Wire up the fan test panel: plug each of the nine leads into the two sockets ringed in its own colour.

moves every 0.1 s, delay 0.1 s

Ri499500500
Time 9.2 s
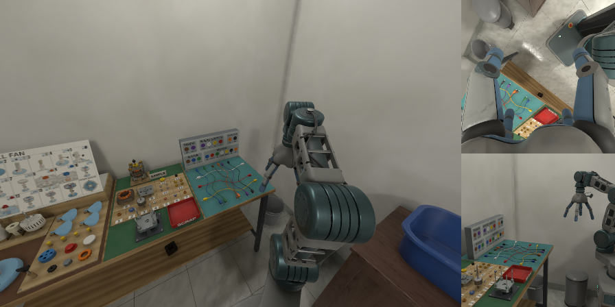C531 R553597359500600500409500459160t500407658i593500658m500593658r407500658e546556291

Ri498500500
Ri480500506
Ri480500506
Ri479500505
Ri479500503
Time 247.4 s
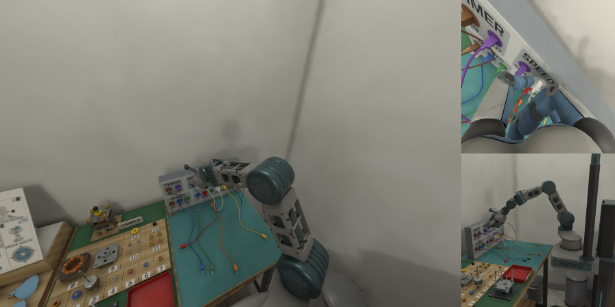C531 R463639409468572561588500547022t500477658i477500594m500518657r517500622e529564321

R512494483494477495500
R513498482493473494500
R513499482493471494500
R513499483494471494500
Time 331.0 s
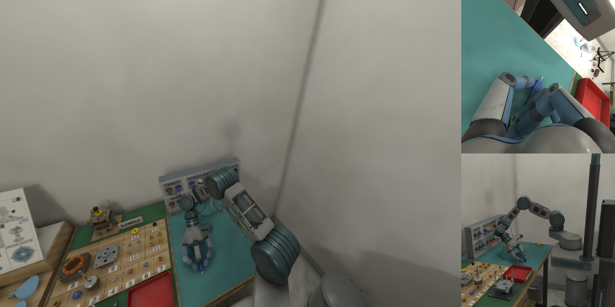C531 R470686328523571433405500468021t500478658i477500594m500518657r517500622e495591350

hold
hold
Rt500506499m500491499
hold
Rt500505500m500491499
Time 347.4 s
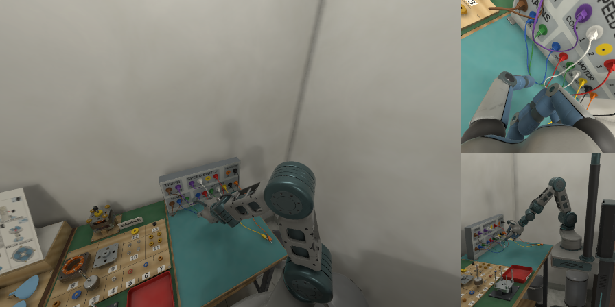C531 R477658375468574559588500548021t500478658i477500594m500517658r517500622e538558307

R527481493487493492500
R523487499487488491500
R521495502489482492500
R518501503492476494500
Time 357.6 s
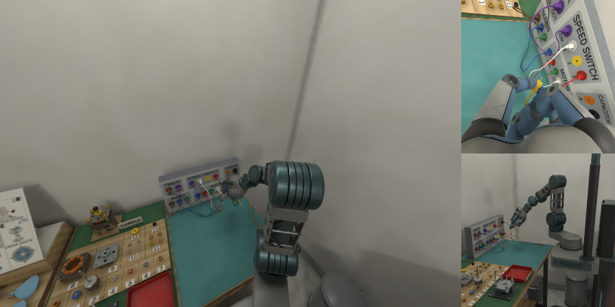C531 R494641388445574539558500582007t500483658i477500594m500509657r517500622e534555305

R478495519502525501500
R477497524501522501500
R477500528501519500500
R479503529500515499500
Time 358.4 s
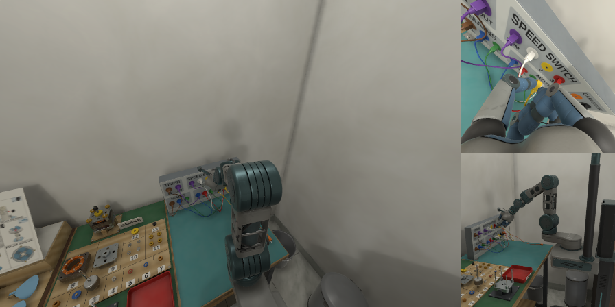C531 R478641407471571564591500542007t500483658i477500594m500509657r517500622e514555308

R496504508
R498501504
hold
hold
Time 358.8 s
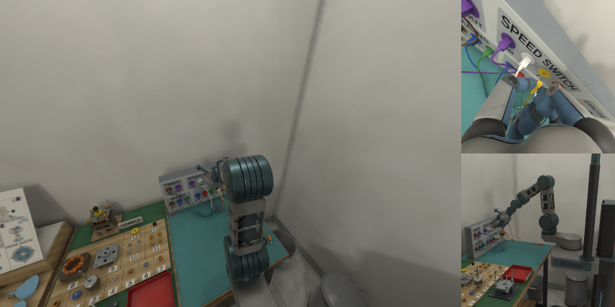C531 R476642412471571564592501540007t500483658i477500594m500509657r517500622e511555313

hold
hold
hold
hold
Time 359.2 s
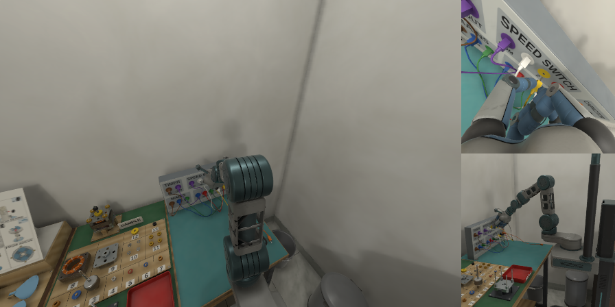C531 R476642412471571564591501540007t500483658i477500594m500509657r517500622e511555313

R498501503500498499500
R497501506500497499500
R497501508
R498500506500499500500
R498499503
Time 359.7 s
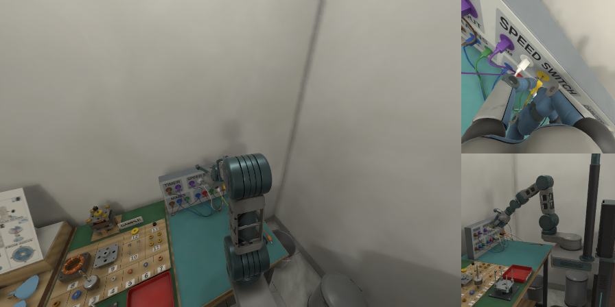C531 R475643414470572563590500543007t500483658i477500594m500509657r517500622e511556315

hold
hold
hold
hold
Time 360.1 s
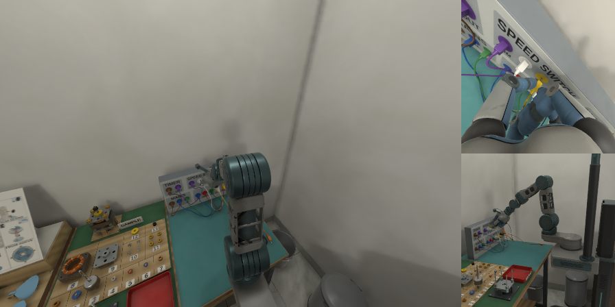C531 R474643414470572563590500543007t500483658i477500594m500509657r517500622e511556316

R498502504
R496502508
R496502507
R498501504
Rt500501500m500498499
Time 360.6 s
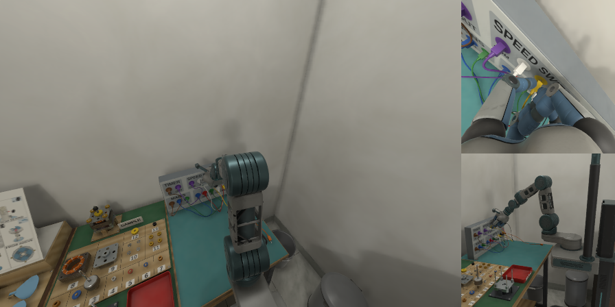C531 R473643416470572563590500543007t500483658i477500594m500509657r517500622e510556318

Rt500502500m500497498
Rm500495497
Rt500492499m500508501
Rt500489497m500508500
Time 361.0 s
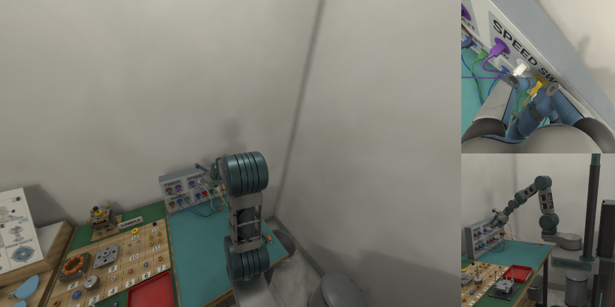C531 R473643416470572563590500543008t500482659i477500594m500510657r517500622e510556318

Rt500489497m500508500
Rt500497500m500506500
Rt500503501m500502500
Rt500506502
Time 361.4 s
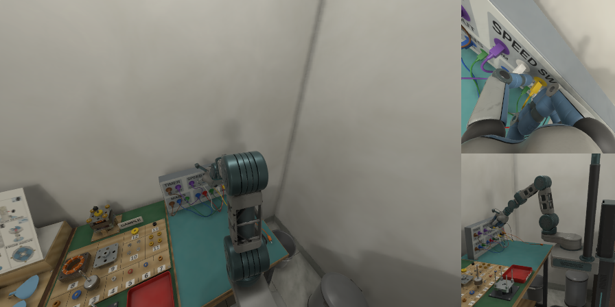C531 R473643417470572563590500543027t500472656i477500594m500519657r517500622e510556319

hold
hold
Rt500501500
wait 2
R501501498
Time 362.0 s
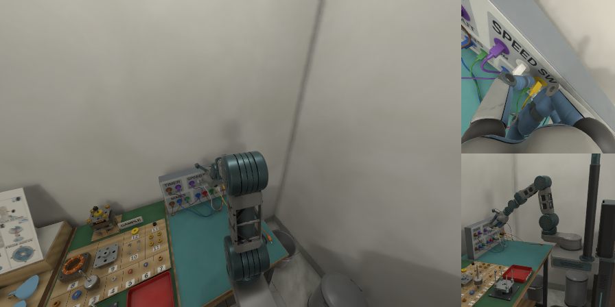C531 R473643417470572563590500543022t500478658i477500594m500519657r517500622e510556319

R501502495
R502503491
R503503489501500501500
R503503490
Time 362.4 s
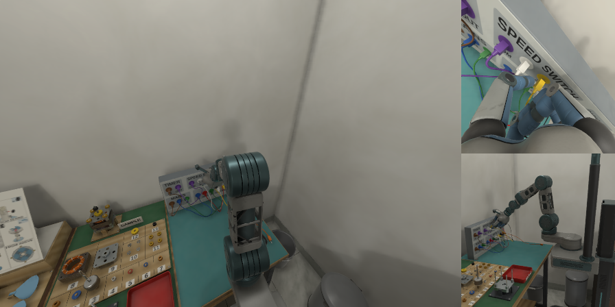C531 R474644414470571563590500543022t500478658i477500594m500519657r517500622e510556317

R502502493
R501502496
hold
R500500500
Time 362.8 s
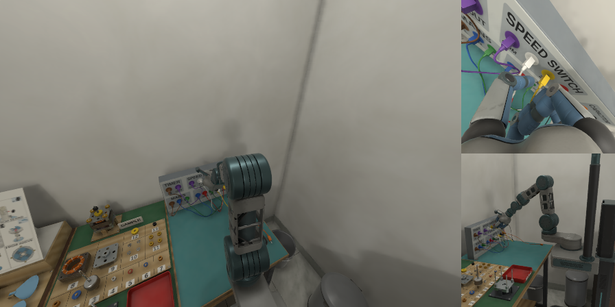C531 R475645411469571564590500543022t500478658i477500594m500519657r517500622e511556315

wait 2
Rt500502500m500497501
Rt500515499m500491499
Rt500514499m500490499
Rm500490498
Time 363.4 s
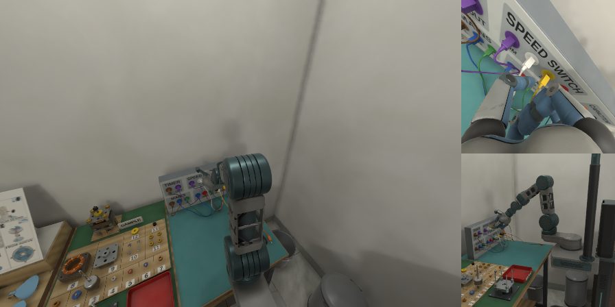C531 R474645412469571564590500543015t500482658i477500594m500516658r517500622e511556315

Rm500494498
Rt500505498m500491496
Rt500507497m500487493
Rt500509496m500483490
Rt500510494
Rt500512493
Rt500513492
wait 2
R498499504
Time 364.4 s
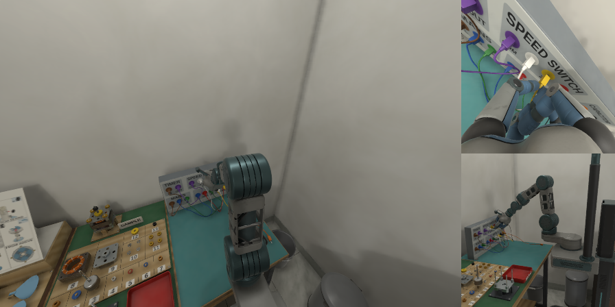C531 R474645412469571564590500543000t500490657i477500594m500510657r517500622e511556315

R497498507
R495497510501500500500
R494498513t500503499m500493496
R493499514t500505498m500489494
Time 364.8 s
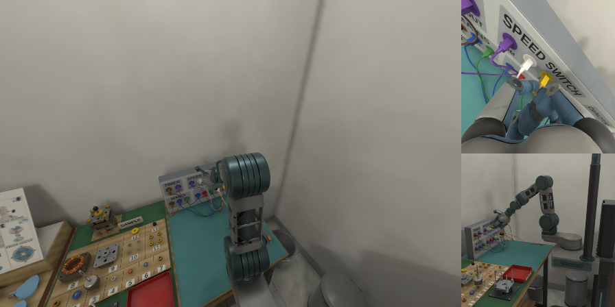C531 R474645414470571563590500543000t500490657i477500594m500510657r517500622e510556317

R492499515t500506498m500486492
R493499512t500509496m500483490
Rt500510495
R494499512t500512494
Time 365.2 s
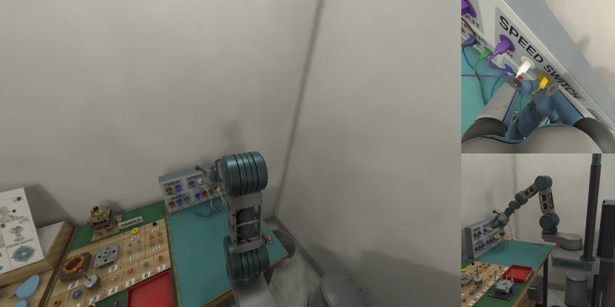C531 R473645415470572563590500543000t500490658i477500594m500510657r517500622e509556319

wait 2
Rt500489498m500508500
hold
Rt500489498m500508500
Rt500488500m500508500
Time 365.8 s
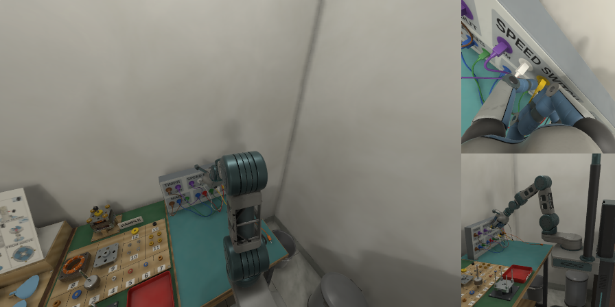C531 R472644417469571564590500543013t500483656i477500594m500515656r517500622e509556319

Rt500495502m500506501
Rt500499503m500502501
Rt500503504m500498501
Rt500505504m500497500
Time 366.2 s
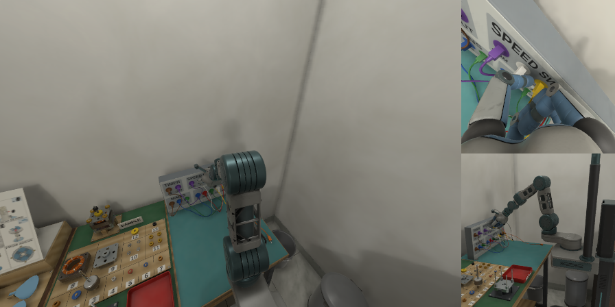C531 R472644417469571564590500543026t500476657i477500594m500521657r517500622e509556320

Rt500505503
Rt500504500
Rt500501497
Rt500492497
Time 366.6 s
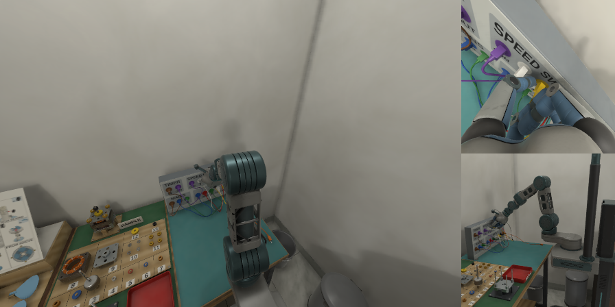C531 R472644417469571564590500543019t500481661i477500594m500519657r517500622e509556320

Rt500489497
Rt500494498
Rt500500499
R499500499t500504502
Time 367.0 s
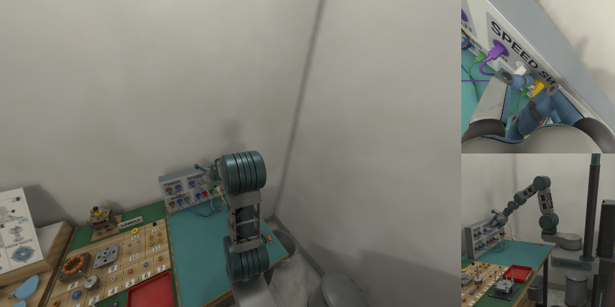C531 R472644418469570564590500543025t500475656i477500594m500519657r517500622e509556320

R500496498t500507503
R502492496t500508503
R508486492498500499500t500502501
R514483489494500497500t500497499
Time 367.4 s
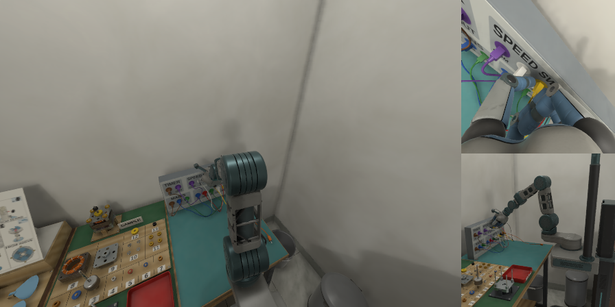C531 R472643417469570564590500543019t500481659i477500594m500519657r517500622e510556318

R523483485490499495500m500499501
R530486482486497493500
R534491482485492492500
R535496483486486492500
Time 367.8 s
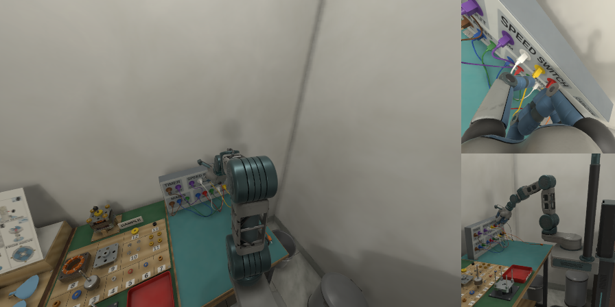C531 R481637410473580554589500545021t500478658i477500594m500518658r517500622e514555311

R532499486489479493500
R527500489492473495500
R524500490496470496500
R523500491498469498500
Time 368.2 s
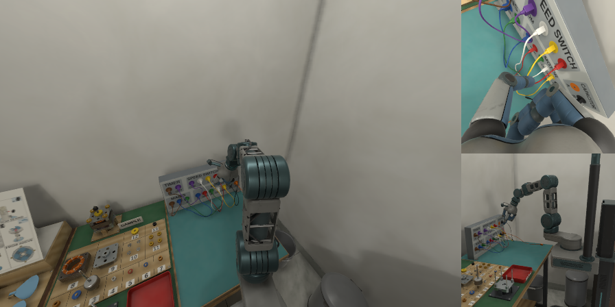C531 R493636403470589533574500567021t500478658i477500594m500518658r517500622e522555315

R522500491499469499500
R522501491499469500500
R521501491499469500500
R521500491499469500500
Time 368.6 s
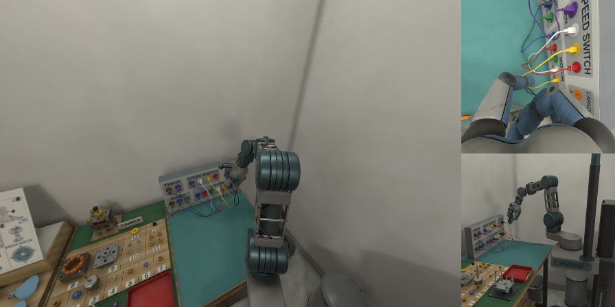C531 R502636399461591517538499592021t500478658i477500594m500518658r517500622e531556322

R521500491499469500500
R521501491499469501500
R520503491500469501500
R520505491500469500500
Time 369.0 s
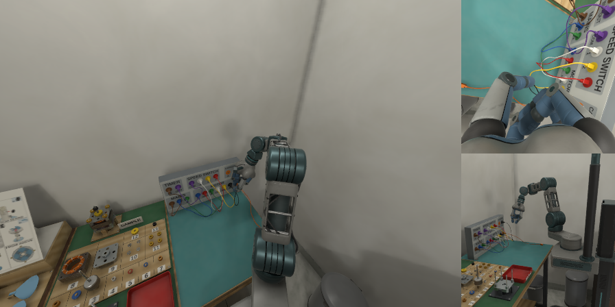C531 R510635395458591498494500600021t500478658i477500594m500518658r517500622e540560333

R519509491499469500500
R519514491499469500500
R519519491499470500500
R519522490499470501500
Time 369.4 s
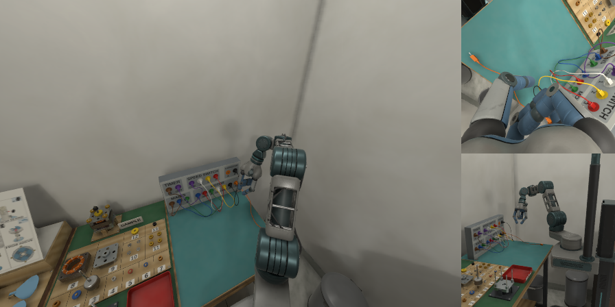C531 R519639390463591480451500587021t500478658i477500594m500518658r517500622e546567344

R519523490498470501500
R518524491498469501500e497513516
R517523491497469501500e497509510
R517523489496470501500e505508506
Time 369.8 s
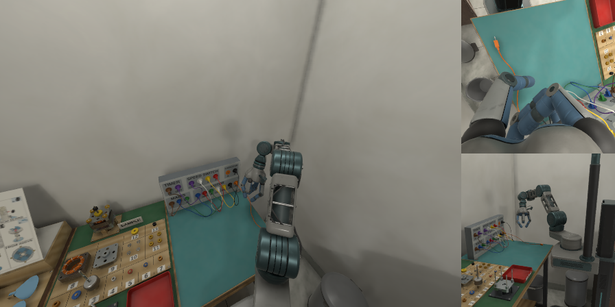C531 R527648386474590465419500558021t500478658i477500594m500518658r517500622e548574352

R519522490496470501500e510511506
R519522490496470501500e510517507
R517522491495470500500e507522507
R517522491495470500500e506526506
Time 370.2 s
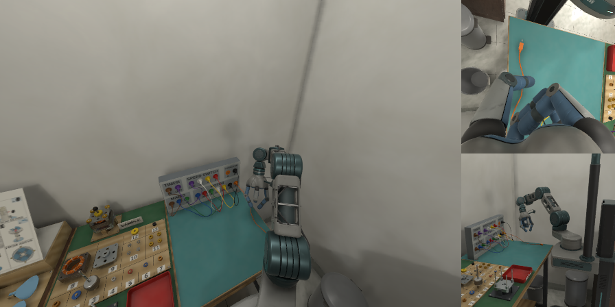C531 R535658381491587451402500518021t500478658i477500594m500518658r517500622e551579356

R515520491495473500500e503524504
R512517492496477499500e501523501
R508512494498483499500
R506508496499489499500
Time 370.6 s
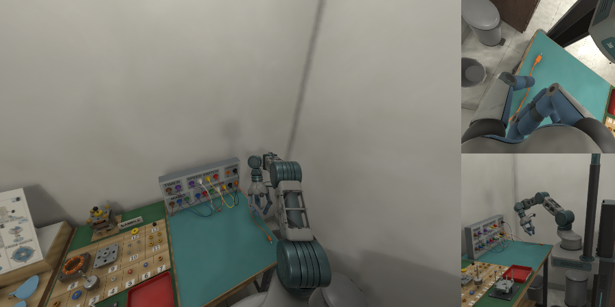C531 R542666377511583445402500480021t500478658i477500594m500518658r517500622e553589358

hold
R501501499500498500500
R500500500
R500500500500500500500
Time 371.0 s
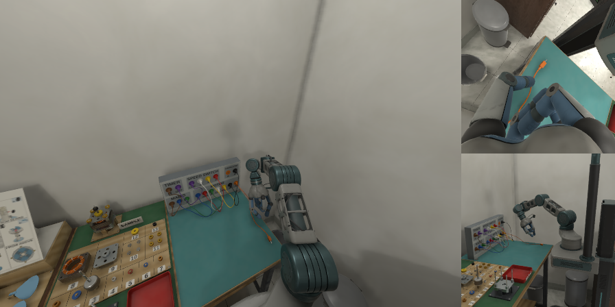C531 R544669376518582446405500469021t500478658i477500594m500518658r517500622e553593357

hold
R500502497499501500500
R502505493497501499500
R505510485495502498500
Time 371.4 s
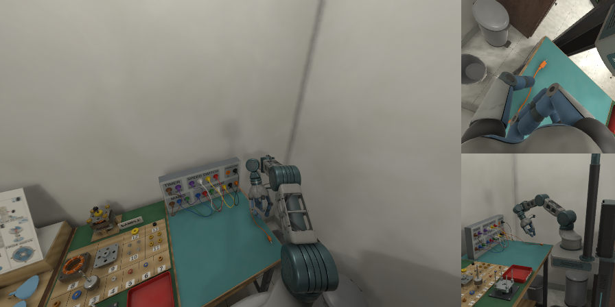C531 R544669376517582445405500470021t500478658i477500594m500518658r517500622e553593357

R508515477493502498500e508509492
R511520471491503498500
R511524469491503498500
R508525475493502498500
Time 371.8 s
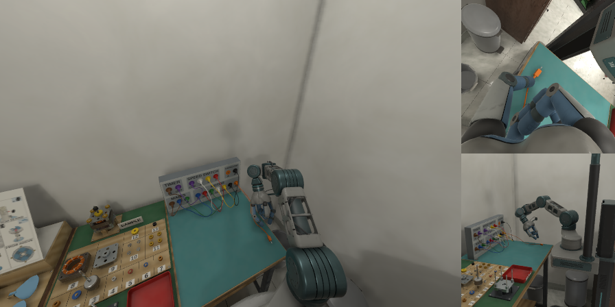C531 R547674367518576437404500473021t500478658i477500594m500518658r517500622e556597356

R505524483496501499500
R503519491
R501513496
R500507499
